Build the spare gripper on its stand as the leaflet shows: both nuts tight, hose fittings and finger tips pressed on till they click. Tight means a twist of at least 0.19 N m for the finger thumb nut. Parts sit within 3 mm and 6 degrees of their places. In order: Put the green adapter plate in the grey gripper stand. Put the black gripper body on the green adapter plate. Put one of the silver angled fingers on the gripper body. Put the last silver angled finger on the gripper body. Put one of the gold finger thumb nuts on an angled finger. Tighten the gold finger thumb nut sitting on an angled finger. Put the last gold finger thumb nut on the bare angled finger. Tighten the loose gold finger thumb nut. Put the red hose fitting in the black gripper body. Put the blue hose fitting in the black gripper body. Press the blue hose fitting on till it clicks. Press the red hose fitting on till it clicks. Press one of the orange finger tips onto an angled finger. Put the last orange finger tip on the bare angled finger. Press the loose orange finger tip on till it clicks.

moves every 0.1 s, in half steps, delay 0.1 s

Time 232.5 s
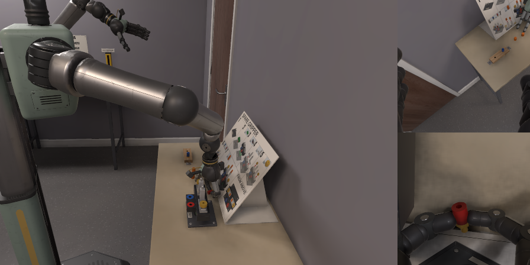C524 R518663470507600506461497592009t500483629i523595636m500510631r477589640e490550407 L428530592580556479453538421126t500576645i523426647m500426647r477426647e311535609

R497476495497490495500i500493505m500492495
R493450495500482491500
R481432498501470488500i500495503
R467426501500460487500e497456472
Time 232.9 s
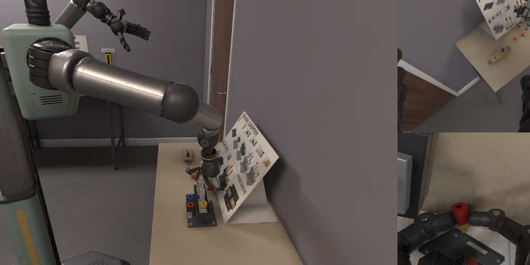C524 R518656469510599507452499588009t500483629i523589640m500510631r477586642e489547404 L429530592580556479452538421126t500576645i523426647m500426647r477426647e311535609

R447438502499456489500
R431456506496456493500i500497502
R420482507495456496500
R417502509495456498500
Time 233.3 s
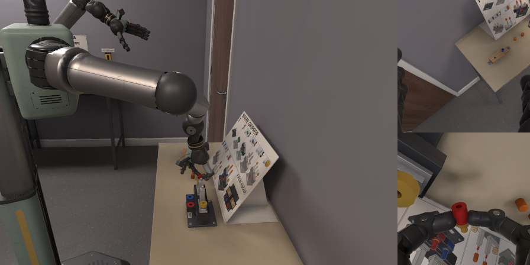C524 R506644470515598510426504567009t500483629i523585642m500510631r477586642e488540397 L428530592580556479453538421126t500576645i523426647m500426647r477426647e311535609

R420520505495456503500i500499500
R422532506496456505500
R428544505495456507500
R439552504495458512500i500498501e507522528
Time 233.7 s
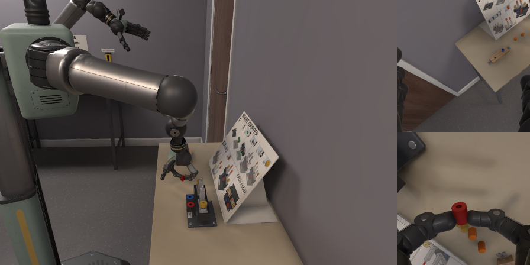C524 R488649472510599511408505539009t500483629i523583643m500510631r477586642e488542399 L428530592580556479453538421126t500576645i523426647m500426647r477426647e311535609

R456556502497464511500i500496502e506522529
R474552502498476510500
R487540500498488505500
R497522499
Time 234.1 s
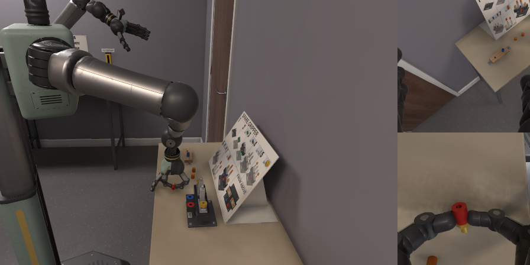C524 R480661473500600509401498517009t500483629i523580644m500510631r477586642e489547404 L428530592580556479453538421126t500576645i523426647m500426647r477426647e311535609

R499508498
hold
hold
hold
